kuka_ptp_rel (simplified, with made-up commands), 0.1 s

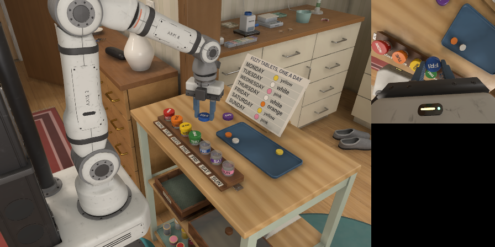R joints 2 -1 122 1 59 -38, 428 -12 97, 1 1 -100, 57 -82 0, 40. Torso joints 319. Base. Camera -87 -713 627, 45 71 -54, 84 -54 -2

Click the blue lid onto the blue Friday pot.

PTP_REL {A1 3.09, A2 -1.27, A3 1.58, A4 0.00, A5 -0.30, A6 -3.09}
GRIP(29.9)
